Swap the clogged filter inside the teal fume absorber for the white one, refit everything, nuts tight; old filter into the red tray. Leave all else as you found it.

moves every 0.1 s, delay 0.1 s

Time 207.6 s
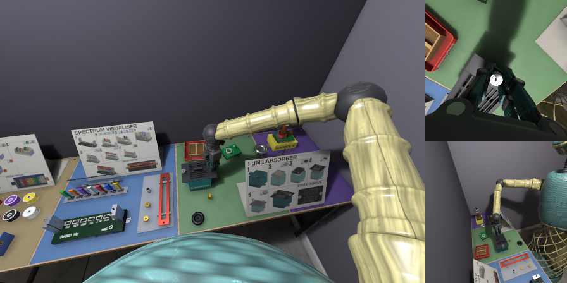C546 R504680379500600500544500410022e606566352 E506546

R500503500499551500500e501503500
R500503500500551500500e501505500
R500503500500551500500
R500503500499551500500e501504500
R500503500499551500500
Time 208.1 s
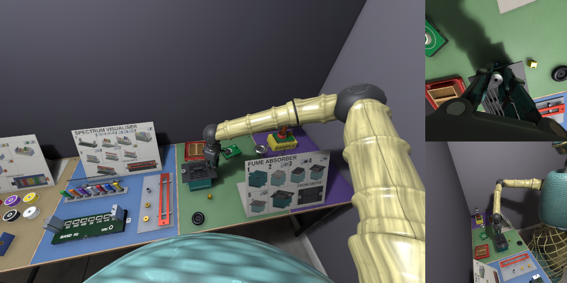C546 R504681379500600500451500413022e607567352 E506546

R500503500500551500500e501504500
R500503500500551500500
R500503500500551500500e500502500
R500503500500551500500e501504500
R500503500500551500500
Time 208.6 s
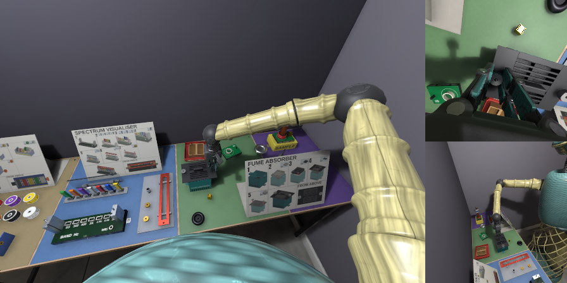C546 R504680379500600500400500491022e607567352 E506546

R500503500500551500500e501504500
R500503500500551500500
R500503500500551500500e501504500
R500503500500551500500
R500503500500547501500e500504500
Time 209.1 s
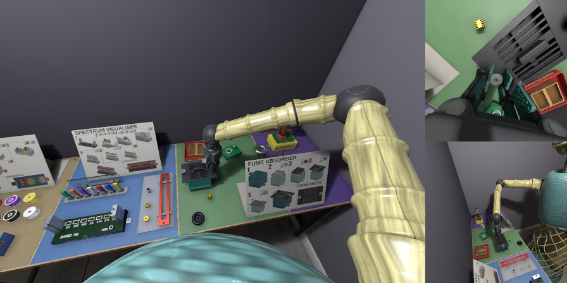C546 R503681379500600501436500577022e607569352 E506546

R500503500500529500500
R500502500500510500500
hold
hold
R500503500500501500514
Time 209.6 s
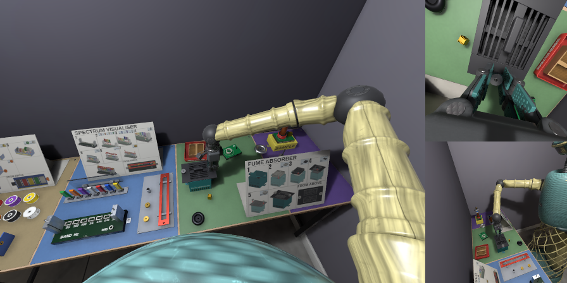C546 R504681379500600501476500597022e607569352 E506546

hold
hold
hold
R500499499500488500500
R500499500500467500500e500501500
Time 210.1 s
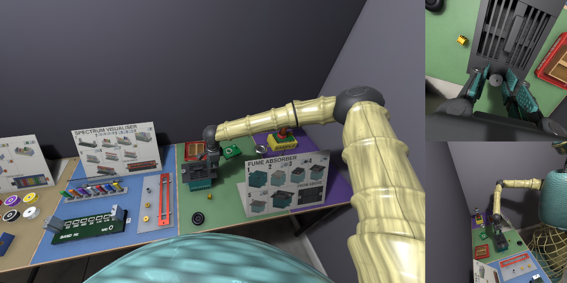C546 R504682379500600500474500597036e607569352 E506546

R500499500500454500500
R500500500500450500500e500500500
R499500500500449500500
R500500500500449500500e499498500
R500499500500449500500e502499499
